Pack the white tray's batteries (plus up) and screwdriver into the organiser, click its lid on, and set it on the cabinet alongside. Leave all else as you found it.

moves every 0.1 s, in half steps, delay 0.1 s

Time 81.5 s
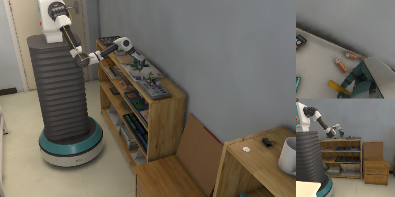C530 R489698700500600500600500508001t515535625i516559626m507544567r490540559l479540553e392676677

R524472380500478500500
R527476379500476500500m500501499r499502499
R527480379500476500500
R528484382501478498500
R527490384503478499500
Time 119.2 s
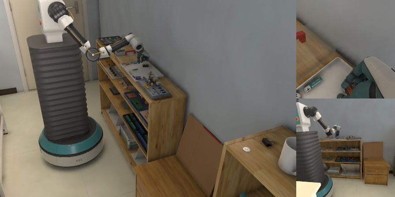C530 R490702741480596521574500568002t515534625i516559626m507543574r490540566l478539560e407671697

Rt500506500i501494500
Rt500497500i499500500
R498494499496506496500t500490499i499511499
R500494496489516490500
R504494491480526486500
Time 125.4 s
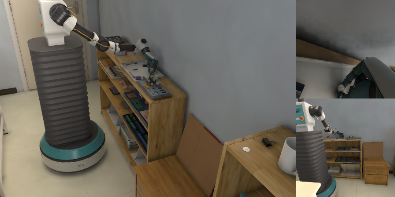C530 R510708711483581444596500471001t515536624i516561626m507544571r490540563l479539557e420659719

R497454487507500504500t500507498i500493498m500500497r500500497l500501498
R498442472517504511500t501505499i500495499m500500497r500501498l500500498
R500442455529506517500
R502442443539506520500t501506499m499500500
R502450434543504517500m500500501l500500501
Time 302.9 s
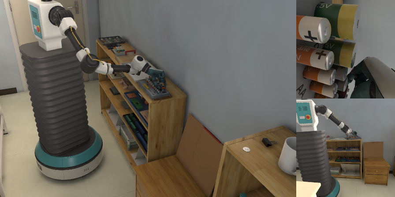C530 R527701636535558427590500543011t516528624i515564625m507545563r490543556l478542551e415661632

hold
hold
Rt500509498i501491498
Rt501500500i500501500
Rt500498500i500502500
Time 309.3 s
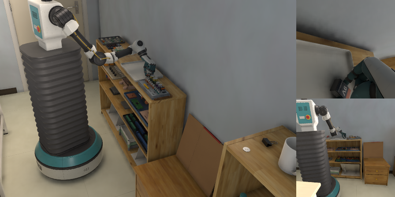C530 R506708696488594468594500465012t515527624i515564625m507544565r490541558l479540552e417674686

Rt501505499i501495499r500501500
R497496501t500502500i500498500r501500500
Rt500499500i500501500m500500501
Rt500497500i500503500r500499500
Rt500495500i500505500
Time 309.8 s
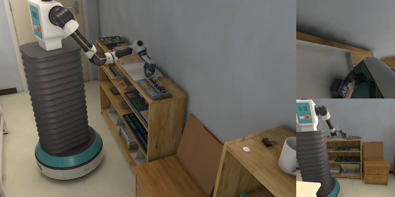C530 R506708696488594468594500465014t515525624i515565626m507544564r491542557l478541551e417674685

Ri500504500
Rt500499500i500503500
Ri500502500
Ri500501500
hold
R498496499502502501500
R496494498510502498500
R496492494520500492500
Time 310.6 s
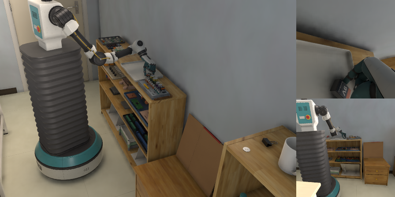C530 R506708696488594468594500465019t515522624i515570626m507544564r490541557l478541551e417674685

R493492487534500486500i500502500m500499502r500500502l500499502
R491494482547500481500m500499505r500498503l501498503
R490494479557500479500m499500506r500499505l500499505
R489494481560500479500m499500506
R490496484560500479500m499500505r500500503l500500502
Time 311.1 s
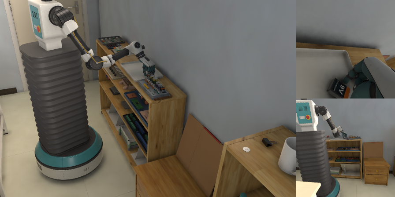C530 R506708694499600497594500465020t515523624i515572626m507543569r490540560l479539554e413677667

R489500486555500480500m500500502r500500502l500500502
R492500489544500484500m500500502r500500502
R495500493532502489500r500500502
R496498498r500500502l501500502
R497500501506500496500
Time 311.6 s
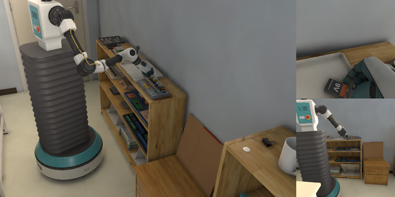C530 R504707692514592537594500465020t515522624i515572626m506543573r490540564l478539558e407671639

Rr500501501
R500498500500500500500
hold
hold
hold
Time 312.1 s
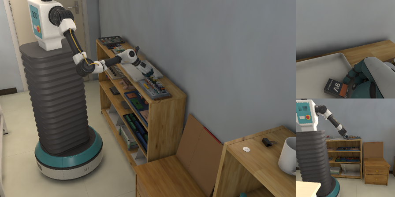C530 R504708692515591540594500465020t515522624i515572626m506543574r490540566l479539559e406670637

hold
hold
R501498503
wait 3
Rt500505500i500494500
hold
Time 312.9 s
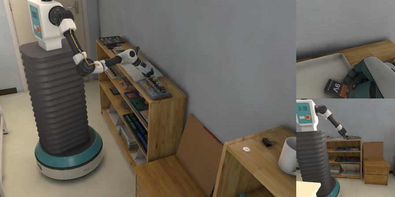C530 R505708692515591540594500465020t515523624i515572626m506543574r490540566l479539559e406670637

Ri500494500
Rt500504500i500494500
Rt500504500i500494500
Rt500503499i500495498
Rt500509497i501490496m500500498r500500498l500500498
Rt501516495i502484494m500500497r500500497
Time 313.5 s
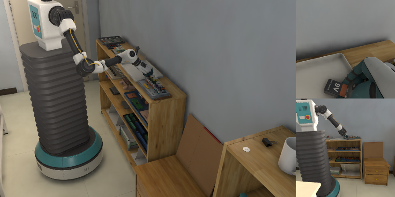C530 R505708692515591540594500465012t515527625i515565626m506543574r490540566l479539559e406670637

R497494501t502518495i503484495l501500497
R497478501m500500497r500500497
R502456496497498501500m500500497r500500497l501501498
R511430479485492504500t501516495m500500497l500500498
R522414457470482507500m500500497r500500497l500500498
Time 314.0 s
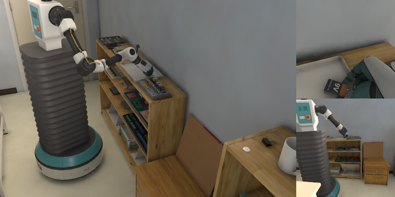C530 R505704692514591539594500465010t515528624i516564625m506543569r491540562l479540556e408668635

R531414433453474508500
R539426419444470510500m500500497r500500497l500500498
R540442411438468507500
R539452410437466504500t502516496m500500497r499501498l500501498
R537464409436468499500
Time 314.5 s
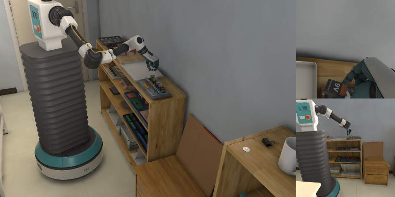C530 R513687672503600500599497488010t515528624i516564625m506543565r491540558l479540553e421651627

R538472407435468496500
R535482408437468493500t502516495m500501499r500501499l500501499
R533490407437468488500
R532500404437470484500
R532512404438470480500m500501500r500502499
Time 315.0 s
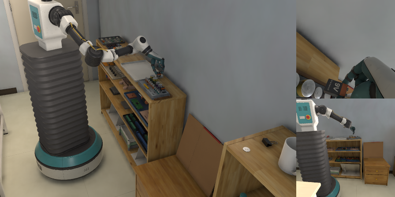C530 R522682647515586451598493517011t515529624i516564625m506544563r490542556l478541551e423646625

R531532408444472478500
R527548420451476478500
R514558449470484485500
R504554478484492492500
R499532497
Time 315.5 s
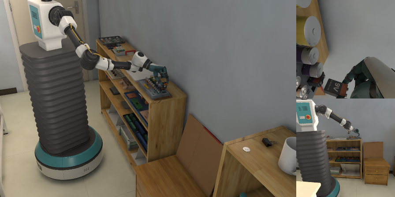C530 R529689628536559428592490538011t516529624i516564625m506545563r490543556l478541551e417651623

R499510502
hold
hold
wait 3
R496494503
hold
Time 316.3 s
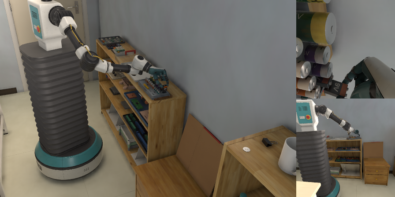C530 R530694628537558427591490539011t516529624i516564625m506545563r490543556l478541551e416655625

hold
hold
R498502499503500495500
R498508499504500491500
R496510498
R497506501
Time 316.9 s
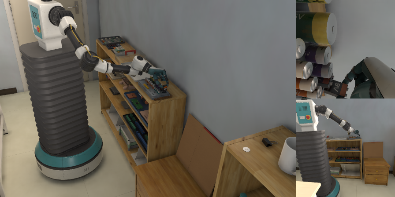C530 R530695628539558428591487539011t516529624i516564625m506545563r490543556l478541551e415655625

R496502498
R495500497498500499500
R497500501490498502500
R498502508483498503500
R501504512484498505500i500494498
